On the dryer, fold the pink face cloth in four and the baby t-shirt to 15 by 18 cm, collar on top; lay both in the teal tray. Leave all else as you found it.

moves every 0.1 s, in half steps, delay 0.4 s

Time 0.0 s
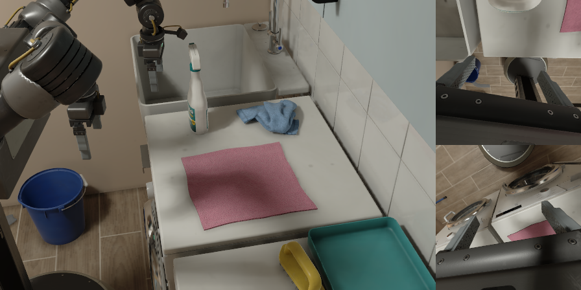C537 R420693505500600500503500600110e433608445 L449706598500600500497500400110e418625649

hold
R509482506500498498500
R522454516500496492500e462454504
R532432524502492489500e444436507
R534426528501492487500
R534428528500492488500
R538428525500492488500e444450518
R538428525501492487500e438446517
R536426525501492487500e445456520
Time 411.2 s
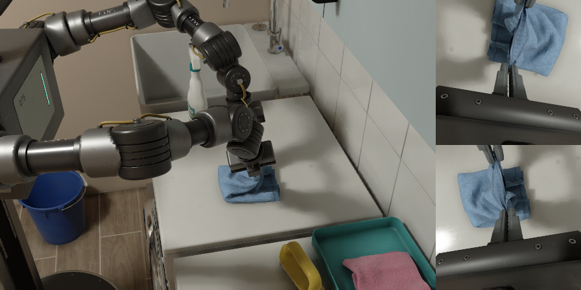C537 R519730516515586548598479507004e461652444 L517730541521597484402520493005e463646596

hold
hold
hold
hold
R506502501500500498500 L507502503500500498500
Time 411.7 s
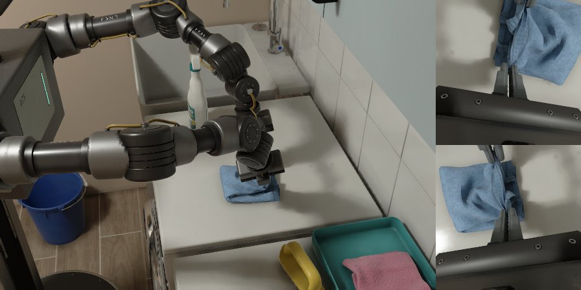C537 R524737517516586548597478507004e462657449 L523737541522596484403521493005e464652593

R513506501 L513504503
R519512502501500496500 L520508506501500496500
R521514504 L522512506501498496500
R521518502501500496500 L521516502501498496500
R519518502 L518518500501500496500
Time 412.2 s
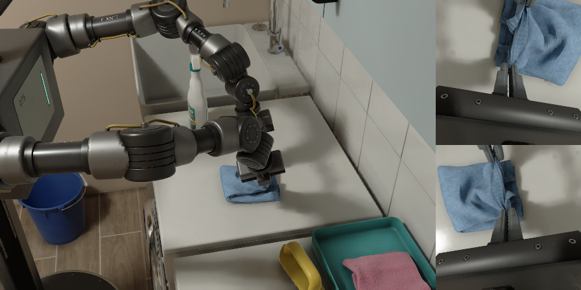C537 R525737517517586548597477507004e462657449 L523737542523596484403522493005e464652593

R515516501499500496500 L513516501
R510512500 L509514502500500498500
R506506499
hold
R500500500
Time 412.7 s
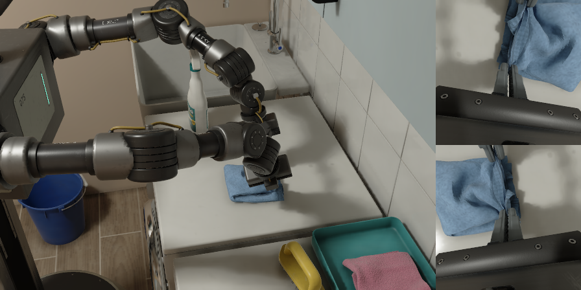C537 R530741518519585549597475507004e463662453 L528741542526595485404526493005e465655591

hold
L500500500
hold
R500498500500500500513 L500500500500500500512
L500496500
R502494502500500500521 L502494500500500500523
R508492500 L508492500
R513484501500500500503 L513484501500500500508
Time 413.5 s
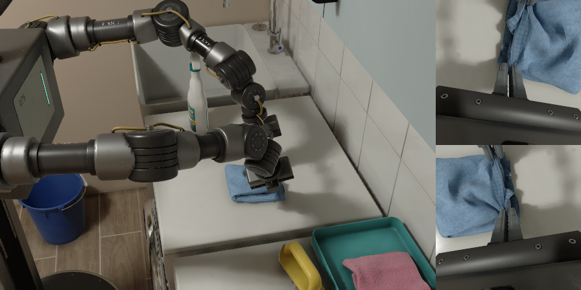C537 R531742518520585548596474507004e463663454 L529742543527595485404526493005e465656590

R515472501 L515472501
R511460502 L510460500
R504450499 L504452499e495466495
R499450494500506500508 L497452505500500500505e493460506
R498454482501514504500 L486462511502500500500e493466518
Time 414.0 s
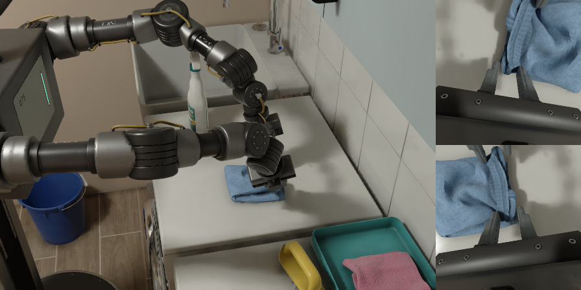C537 R533741518519585548596474507031e463663456 L531741543527595485404526493031e465656589

R498458470502522508509 L475468519504500499505
R499452464502530510500 L470466521
R498452462502536512508 L466460523504498499505
R497458466502538512500 L462460522
R500470471502536510508 L461458520504498501505
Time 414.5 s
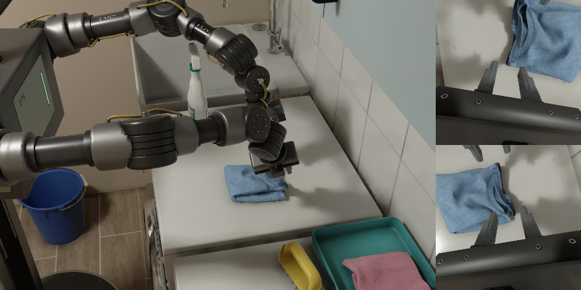C537 R534729516521585548597475502039e462655455 L531730544527595485404526493036e464648590

R507476474504538509500 L463458518504498501500
R510484480504538507508 L464460512504500501506
R514484479504538507500 L463460508504500501500
R514484481506536507508 L460458504503500504511
R519486482506538507500 L458460503502500508500
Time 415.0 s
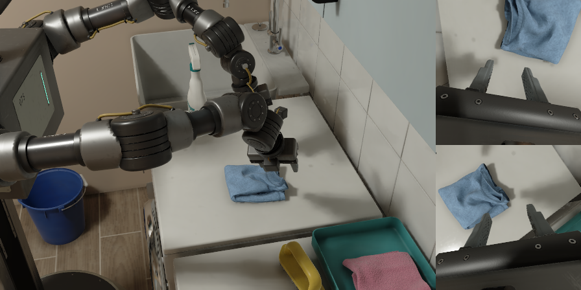C537 R534718507527587542595484472064e461648446 L522720549528595488404527493051e460639600

R523490483503538505508 L457458499500498510510
R526492487503538505500 L459460498500498512500e484464499
R528492488503538505507 L459458500500500512510
R531494492506538507500 L457458499500500512500
R529496492505534505504 L461462498502500510505e483466497
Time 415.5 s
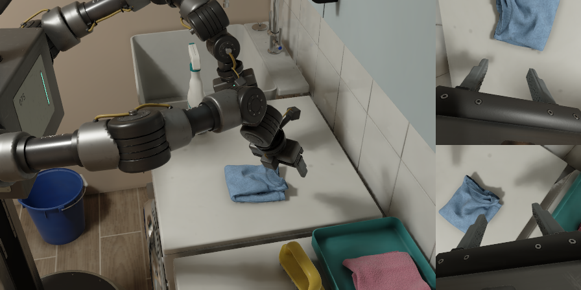C537 R537714502534587535580492441080e460647445 L512709552526596491404526493068e457631605

R524498495503526504500 L471472496502500508500e485470495
R516500497500516502500 L481482498
R508500498 L491492498
R502500500500502500500
R500498500 L500500500
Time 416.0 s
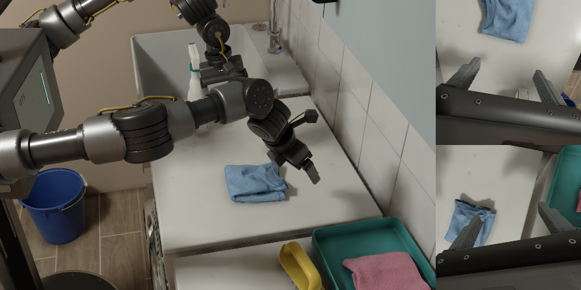C537 R545713499540588527557499418099e461648453 L501699551517598492402516492093e452622605

hold
R498500498 L498500498
R495500495 L495500497 B502500501
R491500494 L493500495 B504500503
R489500494 L489500496 B506500505
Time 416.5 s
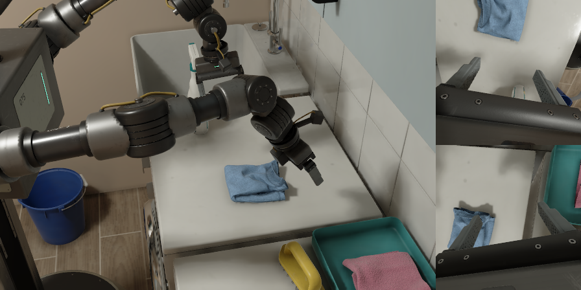C537 R547712499541588524550500414099e461649457 L499696551515599492401514493093e451620605

R485502495500502500500 L487500495500502502500 B508500507
R480500492 L484500493 B509500508
R477500488 L482500491498502500500 B510500508
R478500482500502500500 L481500488 B510500508
R478498480 L483500485500504500500 B510500508
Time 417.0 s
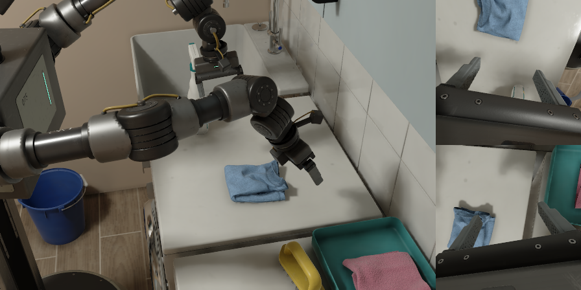C537 R547713499541588524551500414099e463648454 L499696551515599493401514492093e452619606

R478500482500504502500 L485500485 B510500508
R482500481 L485498487 B509500507
R484500483 L489500488500502500500 B507500506
R487500484500502500500 L493500487500504500500 B505500504
R491498486 L496498489 B503500503
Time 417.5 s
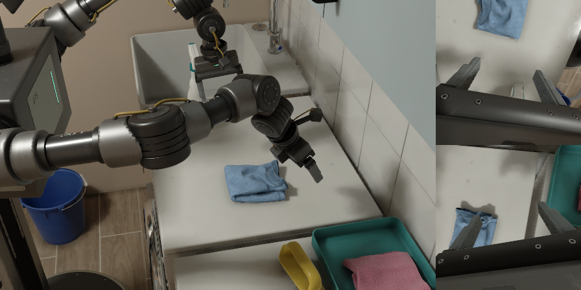C537 R547712501541588524552500414099e469647447 L498697553515599492401514491093e454619609

R495498487500502500500 L498498490
R498498488 L498500492500502500500
R496500491500502500500 L498500492 B501500500
R494500493 L497500495 B502500501
R495500495 L495500497 B502500502
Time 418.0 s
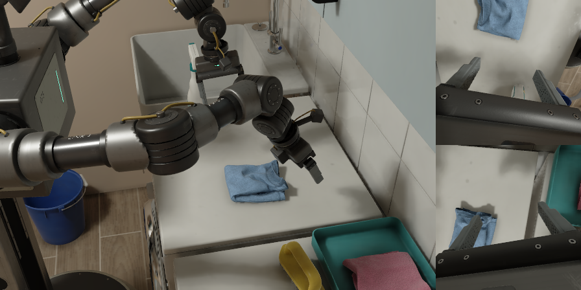C537 R547713500540588525551500414099e473646443 L499696552515599492401514492093e456619609

R493500497 L494500499 B503500503
R491500496 L493498497 B504500503
R489498494500502500500 L493498495 B504500503
R490500492 L493500493500502500500 B504500504
R490500492 L491500494 B505500504
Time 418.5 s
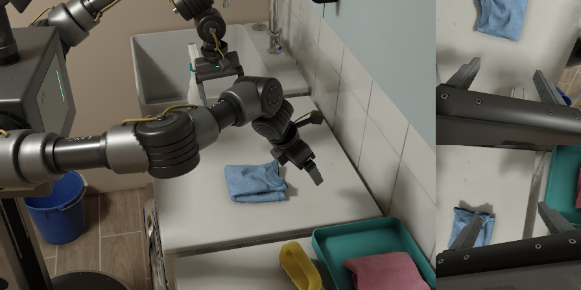C537 R547713499541588524551500414099e473646440 L499697551514599492401514492093e456619608

R488500492 L489500494500502500500 B506500505
R488500490500502500500 L491500494 B506500505
R488500490 L490500492500502500500 B505500505
R487500488 L490500490 B505500504
R487498486500502500500 L490500490500502500500 B505500504
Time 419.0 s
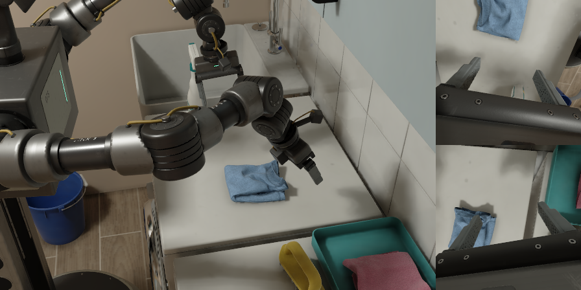C537 R547712499541588524551500414099e476646439 L499696551515599492401514492093e457618609

R498498502500500500500 L498498500500500500500 B500500500
hold
R504502509
hold
R501500496
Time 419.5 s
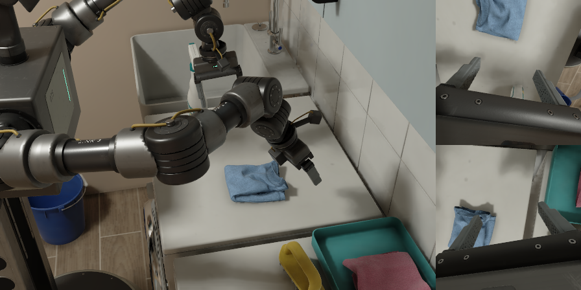C537 R546712499541588524551500414099e478646436 L498696551515599492401514492093e458618610

hold
hold
L500500500
hold
hold
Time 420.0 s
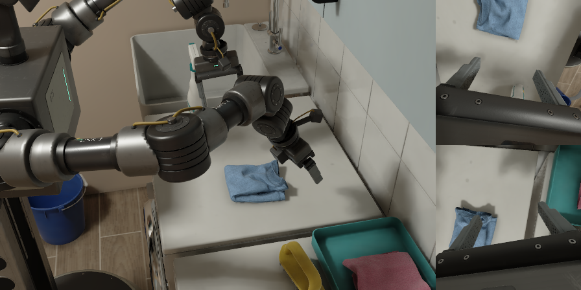C537 R547713500541588524551500414099e478646437 L498696552515599492401514492093e458618610

B500500500
hold
hold
hold
hold
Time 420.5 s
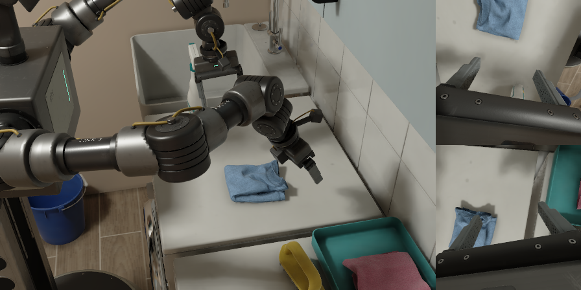C537 R547713500541588524551500414099e478646437 L498696552515599492401514492093e458618610

hold
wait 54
R502500502 L503500504 B499500499
R506500501 L505500503
R506500501 L505500503 B500500500
hold
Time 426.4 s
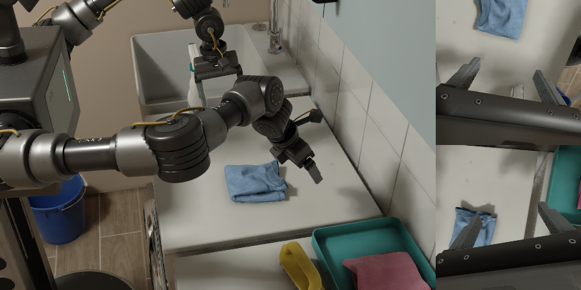C537 R546713500541588524551500414099e478646437 L498696552515599492401514492093e458618610

R500500502
L500500500500498500500
hold
hold
hold
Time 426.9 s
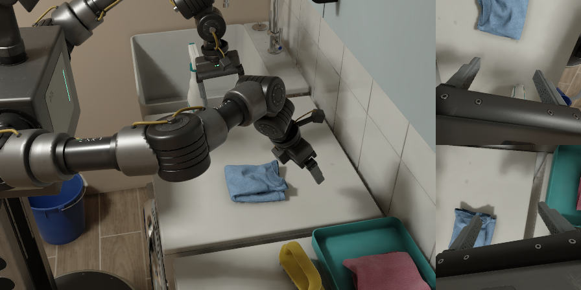C537 R548713500541588524551500414099e478646438 L499696552515599492401514492093e458618610

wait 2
R509500492500504500496 L502510491500500502495e501496487
R521500483500508502490 L506524480499500504488e505498474
R532504475498512502500 L512536469499498506500e515512466
R537506470498516502493 L515544464497498507492e523526463
R539510470498518502500 L515550462497498507500
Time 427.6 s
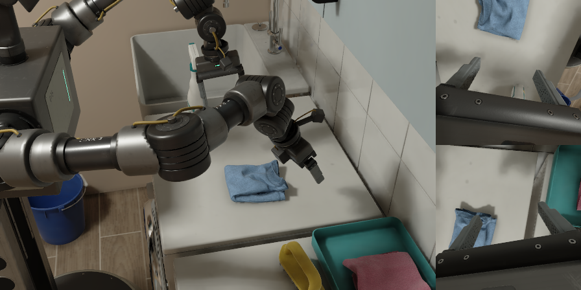C537 R547713500541588524551500414099e478646438 L499696552515599492401514491093e458619610

R539512472498518502494 L512552467497498507492
R537512474498516502500 L512550467498498509500
R536514474498516500493 L512550469500498508492
R534516477498516500500 L510552471499498506500
R534518479498518502494 L511554473497498507496
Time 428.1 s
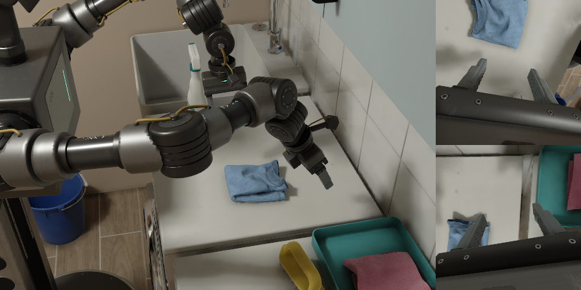C537 R555714494541589519541501409082e479647442 L502706545509599491401509490073e462623602

R533518483498518502500 L511554475
R532522485498516502494 L512554477498500502497
R530526486498512502500 L510556478
R529530484500508502495 L510556478
R528534488500504500500 L510558480e510536471
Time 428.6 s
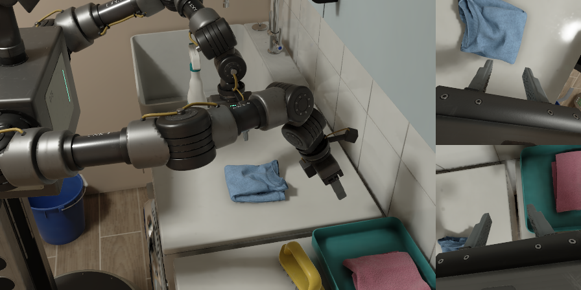C537 R564718487542590512527500404063e481651451 L505719537502599490401501488053e468633593

R529534492 L511556483500500500496
R524530495 L508548488
R515526495498500500500 L504534491
R507514496 L501518494
R502504500500500500497
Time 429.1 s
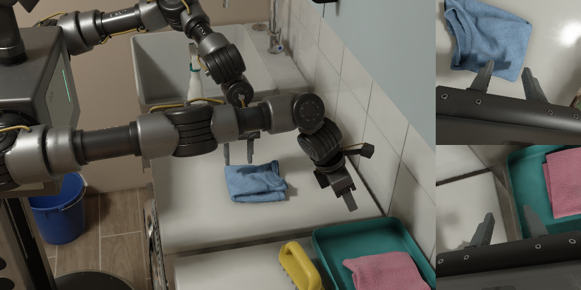C537 R572725483540591508518501402052e482660471 L508734531501599490401500488050e472644585

hold
R500500500
hold
hold
hold
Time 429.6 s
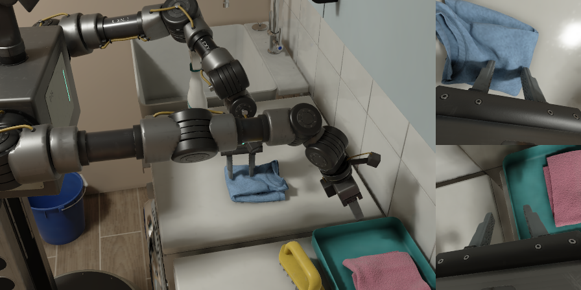C537 R576730483540591507518500402052e481667474 L509742529501599490401499488046e473649582

hold
L500500500
L500508500
L500518500
L500522500
L500522500
L500520500
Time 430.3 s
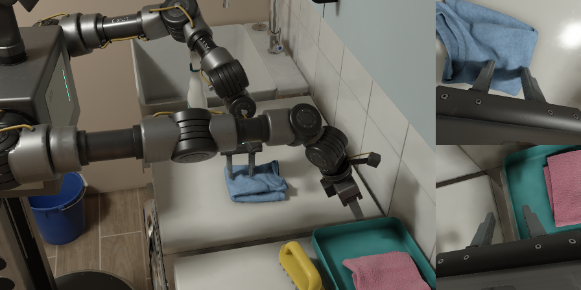C537 R576730483540591507518500402049e481667474 L509742529501599490401500488046e473649582

L500516500
hold
hold
L500500500
R500500500
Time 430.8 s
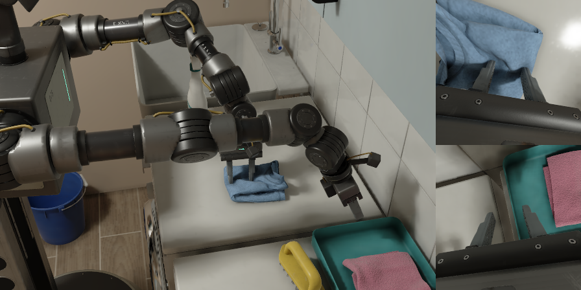C537 R576730483540591507518500402049e481667474 L509747529501599490401500488046e473653581

L500502500
hold
L496502499
L491502498
L487502499
L483502497
L479502496
